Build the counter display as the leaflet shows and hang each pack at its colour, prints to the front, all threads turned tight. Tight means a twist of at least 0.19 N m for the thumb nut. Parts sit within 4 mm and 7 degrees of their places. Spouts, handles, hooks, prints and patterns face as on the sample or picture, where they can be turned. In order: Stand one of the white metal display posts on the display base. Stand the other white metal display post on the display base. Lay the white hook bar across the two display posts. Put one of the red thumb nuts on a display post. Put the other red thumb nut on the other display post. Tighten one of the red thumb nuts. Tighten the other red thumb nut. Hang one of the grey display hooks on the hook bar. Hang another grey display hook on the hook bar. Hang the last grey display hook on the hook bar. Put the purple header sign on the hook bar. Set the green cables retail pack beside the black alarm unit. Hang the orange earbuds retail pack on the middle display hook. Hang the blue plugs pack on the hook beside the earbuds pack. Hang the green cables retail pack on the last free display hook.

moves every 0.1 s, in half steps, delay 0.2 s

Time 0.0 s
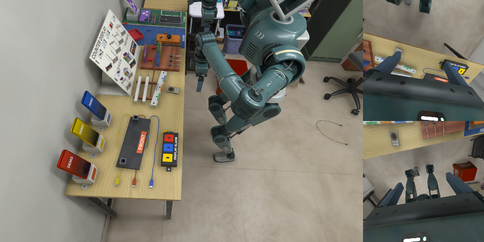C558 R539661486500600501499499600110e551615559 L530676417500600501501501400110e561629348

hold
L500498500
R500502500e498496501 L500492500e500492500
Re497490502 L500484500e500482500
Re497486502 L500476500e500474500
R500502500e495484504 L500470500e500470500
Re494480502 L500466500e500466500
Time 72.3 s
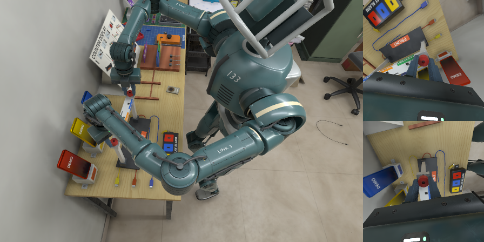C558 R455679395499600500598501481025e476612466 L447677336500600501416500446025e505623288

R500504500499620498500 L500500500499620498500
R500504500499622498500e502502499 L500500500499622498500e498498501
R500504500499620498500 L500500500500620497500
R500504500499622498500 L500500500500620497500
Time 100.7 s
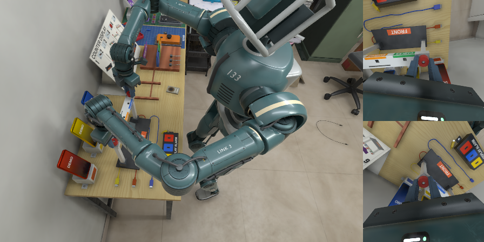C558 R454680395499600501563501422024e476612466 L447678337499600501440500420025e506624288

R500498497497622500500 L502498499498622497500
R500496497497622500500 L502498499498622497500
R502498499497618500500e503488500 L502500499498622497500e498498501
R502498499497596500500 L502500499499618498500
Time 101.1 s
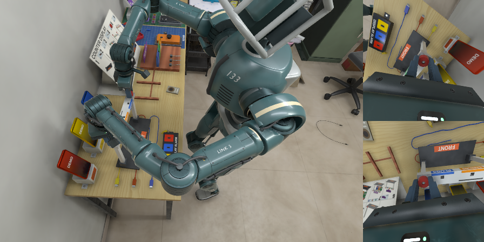C558 R454680395499600501479501402024e476611465 L447678336499600501400499496025e505624288

R499498498497570500500 L502500499499610498500
R499498498497538500500 L500498500499576498500
L500498500499542498500
L503498500499518498500
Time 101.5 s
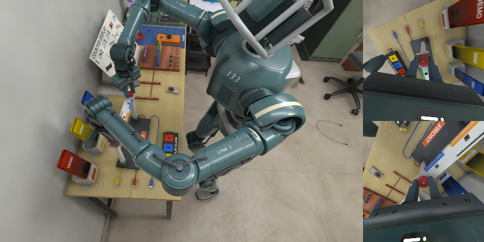C558 R454680395500600501434500425024e477610465 L447678336499600501421499561025e506624287

hold
R500498500
R500498500498502501500
R500498500498504501500 L503498500499504498500
R500498500498518501500 L502498499499518498500
R499498498498530501500 L500498500499530498500e498492504
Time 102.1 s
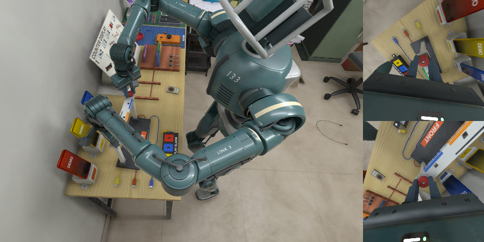C558 R455680395500600501432500426024e477610465 L447678336499600501428499570025e506624287

R499498498498528501500 L502500499499526498500
R500498500498518501500 L503498500499518498500
R500498500498510501500
hold
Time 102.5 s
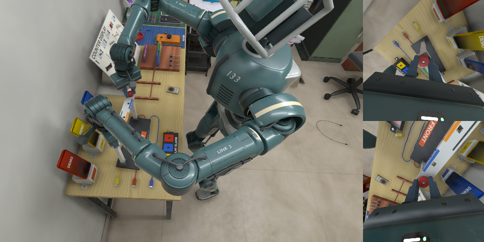C558 R455680395500600501423500436024e477609465 L447678336499600501438499579025e506623288

hold
R497498500498504501517 L503498500499504498517
hold
L500500500
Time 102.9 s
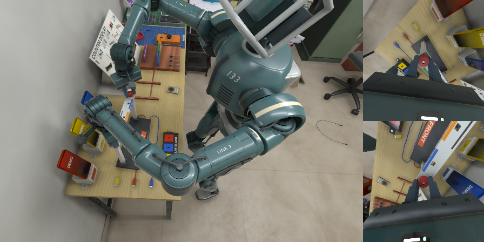C558 R455680395499600500421500438024e477609465 L447678336499600501441499580025e506623288

R503500500500502500500
R503488500 L500496500
R501466502 L500484500
R502450503500498500500 L500468500
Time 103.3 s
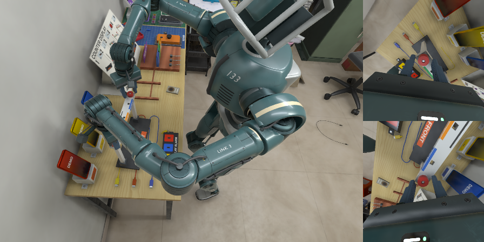C558 R454680395499600500420499440041e477609466 L447678336500600500442500581042e505623288

R506446511 L500454497
R512464526500494500500 L509454488
R519496544500490500500 L518464478
R528524562500484500500 L531476468
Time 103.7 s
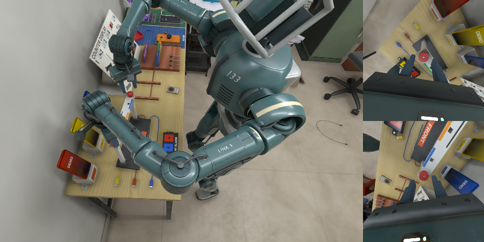C558 R455669397499600500421499439041e479605469 L447670336500600500442500582042e506619287

R535540581502480499500 L543486454
R541546595502476499486 L553488441e546492436
R543546601500476500500 L559488436e552488437
R545548607500474500500 L562488434
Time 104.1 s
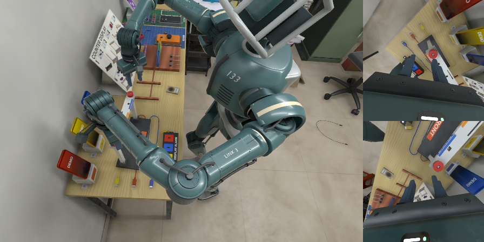C558 R461674409499600500428499431041e485609480 L453666329499600500442500582042e511618280

R545550607501474502500 L562488434500500497500
R547550606503474500500 L561486432
R548550607502474499500 L563488431
R545550607500474500500 L561488432
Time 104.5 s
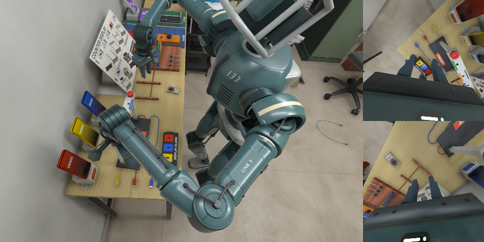C558 R471685434498600499444499417027e508620503 L468663313500600500442500582042e527617263

R545550607501474502500 L561486432
R547548606503474500500e629536529 L561486432
R546550608502474499500e626534516 L561488432499500498500
R545550607500474500500 L558488437
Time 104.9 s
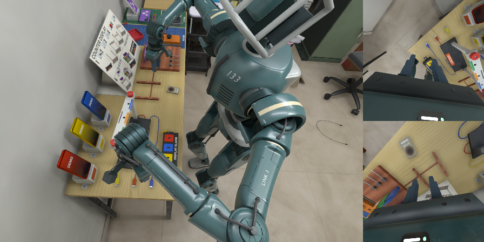C558 R482696456499600499461499408027e535628512 L481660298500600500442500582042e544618253

R547548606501474502500 L551490445500500497500
R544546602503476500500 L541492455
R542544596502476499500e574504488 L530494467
R535538581500478500500 L517496479
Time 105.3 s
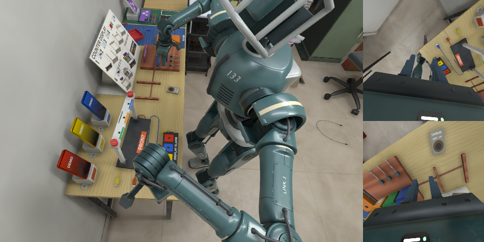C558 R492706479499600499479499402027e559631512 L493658285500600500442500582042e558619249

R528530565501484502500
R517526545503490500500 L500500497
R510526525502494499500
R504524512500496500500 L500500500
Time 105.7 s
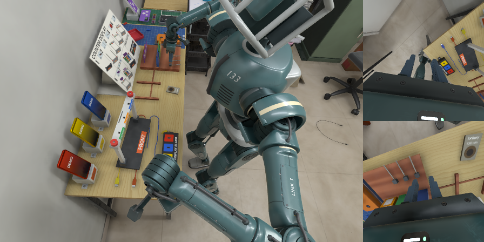C558 R499714495499600500493499400027e568631510 L496657281500600500442500582042e561619248

R501518504
R500510500
hold
R500500500
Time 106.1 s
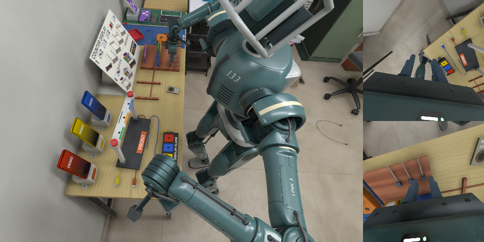C558 R500718498499600499495499400027e567631510 L496657281501600500442501582042e561619248

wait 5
R500502500 L500502500
hold
hold
hold
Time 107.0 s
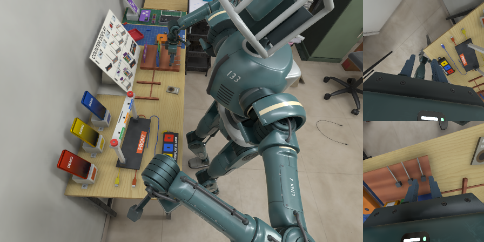C558 R500719498499600500495500400027e567631510 L496657281501600500442501582042e561619248

R491504502500498500500
R484512502502496499500
R485522504e474506505
R490528503e480510503
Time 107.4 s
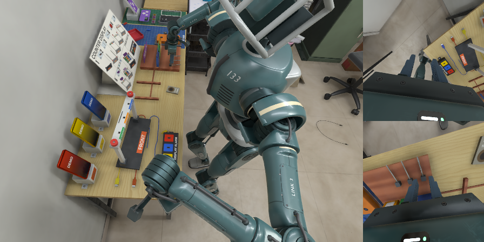C558 R499720498500600500497500400027e564631511 L496657281501600500442501582042e561619248

R494534502e476496506
R498536501e468484507 L500500500
R500528500e469482506
R500516500e482488504
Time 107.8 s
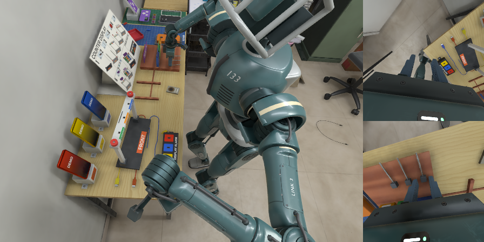C558 R497726498500600500497500400027e560632512 L496657281501600500442501582042e561619248

Re491492502
hold
hold
R500500500500498500472
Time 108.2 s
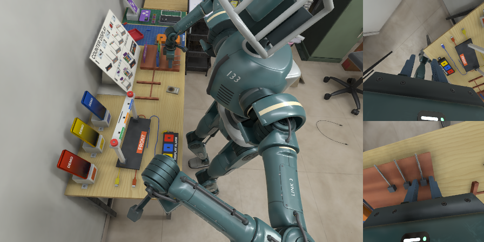C558 R497729498500600500497500400027e555629513 L496657281501600500442501582042e561620248

hold
R500500500
hold
hold
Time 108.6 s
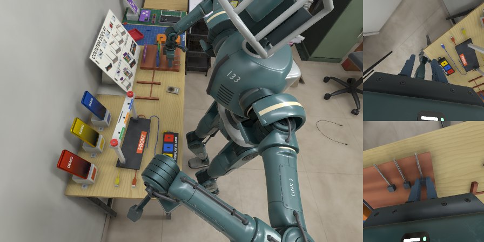C558 R497729498500600500498500400014e555629513 L496657281501600500442501582042e561620248

hold
R500486500
R500470500e510484500
R502444499
R500424497
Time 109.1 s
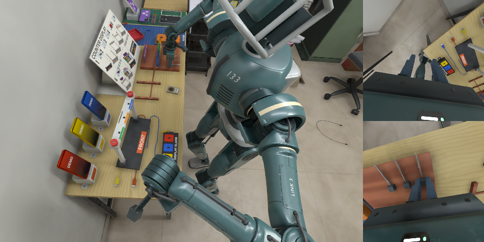C558 R497728498500600500498500400013e556628513 L496657281501600500442501582042e561620248

R497414487
R493418475
R487436457e504502499
R481454436499502498500e481508505
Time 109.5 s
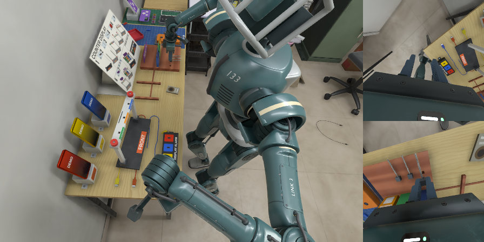C558 R497711497500600500498500400013e564624511 L496657281501600499442501582042e561619248

R472464415e453508508
R469466398e428506508
R467464389500502500500e415504508
R464462386e397504501
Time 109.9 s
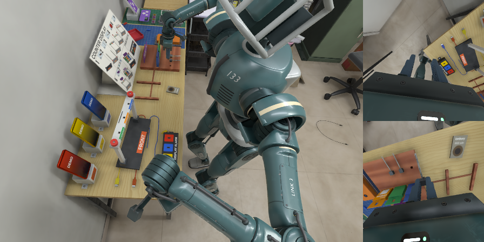C558 R492701482500600500497500400013e555626513 L496657281501600499442501582042e561619248

R465464383499502498500
R463464384499502498500
R464462386
R466462385500502500500
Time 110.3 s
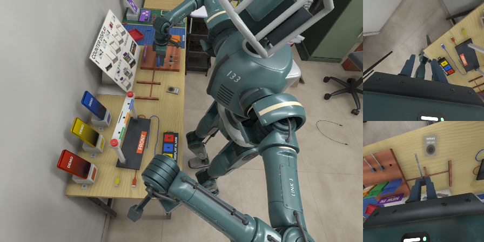C558 R485694461500600500496500400013e537626513 L496657281501600499442501582042e561620248

R465462383500504500500
R464464386e380478431
R465462383497502500500e389468419
R466462385e401474412
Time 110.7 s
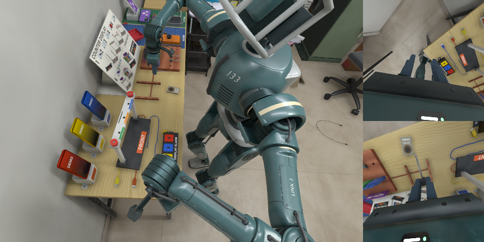C558 R476685433500600501493501400013e502622499 L496657281501600499442501582042e561619248

R465462383e410474400
R464462386500502500500e423474398
R464462386
R466462385497502500500
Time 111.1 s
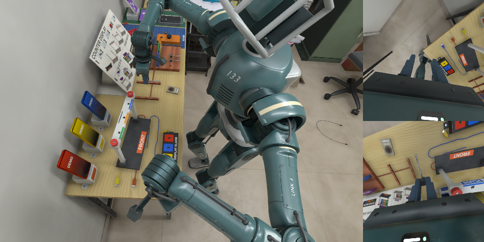C558 R469677408500600501493501400013e483616478 L496657281501600499442501582042e561620248

R466462385
R466462387498502501500
R465462383
R464464386500502500500
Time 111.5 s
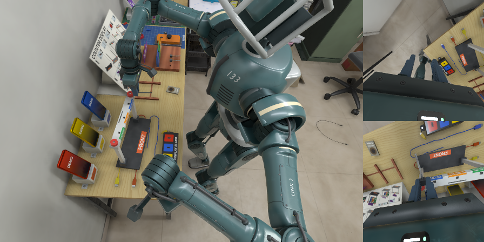C558 R461669384501600500491500400013e473612455 L496657281501600499442501582042e561620248

R468466393
R469468402498502501500
R473480417
R479498438
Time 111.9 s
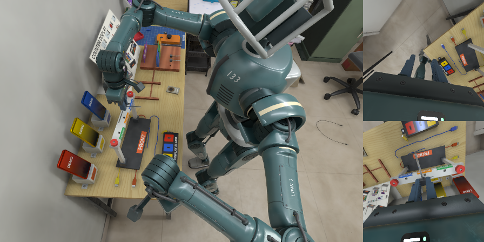C558 R454662363501600501489501401013e471610436 L496657281501600499442501582042e561620248

R485528461
R488556479
R494566492
R498560497
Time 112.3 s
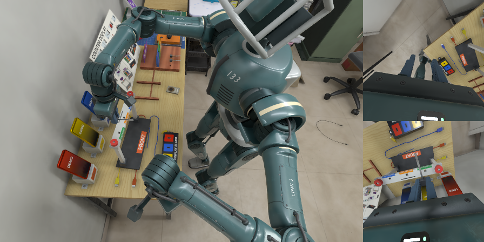C558 R450663348500600500489500401013e472612419 L496657281501600499442501582042e561620248

R500542500
R500520500
hold
hold
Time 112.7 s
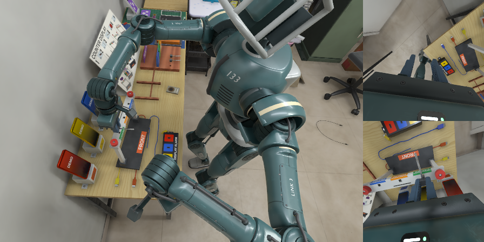C558 R449674347500600500489500401013e472616419 L496657281501600500442501582042e561620248

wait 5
R500504503500502500500
R500508503
R501512502
R501512502
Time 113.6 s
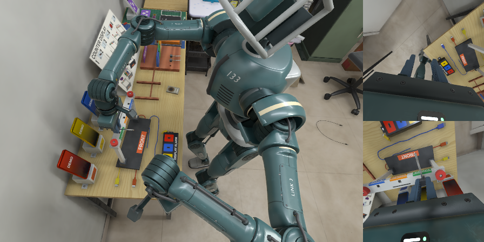C558 R449675347500600500488500401013e471617419 L496657281501600500442501582042e561620248

R501512502
R500514500
R500518500
R500520500501500502500
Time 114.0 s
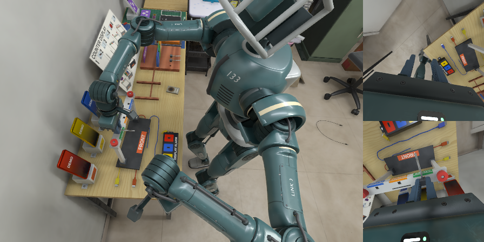C558 R449677348500600500488500401013e471618419 L496657281501600500442501582042e561620248

R500514500
R501508502
hold
hold
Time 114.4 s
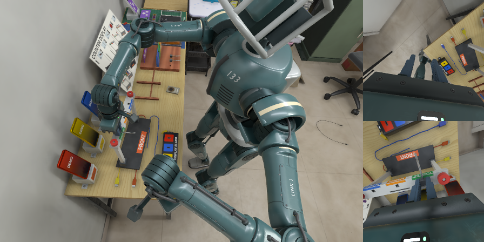C558 R449680347499600500488500401013e471620419 L496657281501600500442501582042e561620248

R498504501502500499514
hold
hold
hold
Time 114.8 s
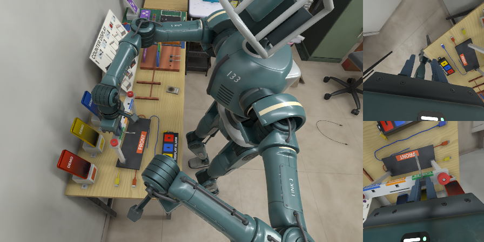C558 R449681347499600500488500401015e471620419 L496657281501600500442501582042e561620248

R501498502
R500484500
R500464500
R501438502
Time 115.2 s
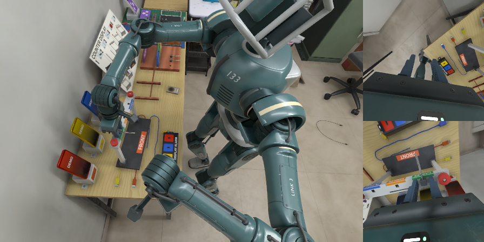C558 R450681348499600501488501401027e471619419 L496657281501600500442501582042e561620248

R503422508
R508438524
R512466541
R518492565499498498500
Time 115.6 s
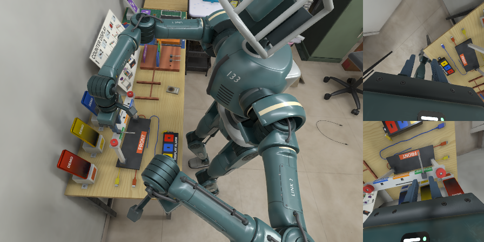C558 R450669348499600500488500401027e472614420 L496657281501600500442501582042e561620248

R523508581
R527518600500498500500e500502607
R533522614e509498619
R534522618e518504618
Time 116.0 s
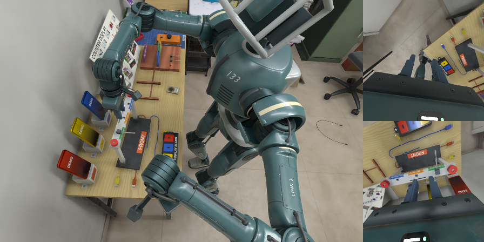C558 R453666361500600500489500401027e470612434 L496657281501600500442501582042e561620248

R534524618502498499500
R534524618
R535524623502498499500
R535522623502498499500
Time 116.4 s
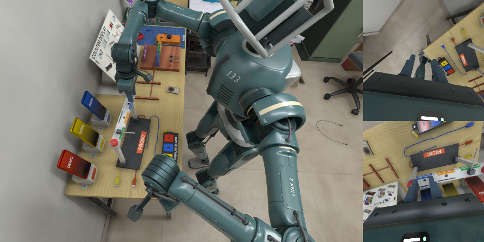C558 R462671389499600500490500400027e476614466 L496657281501600500442501582042e561619248

R535522620
R535522620502498499500
R535524620
R535522620502498499500
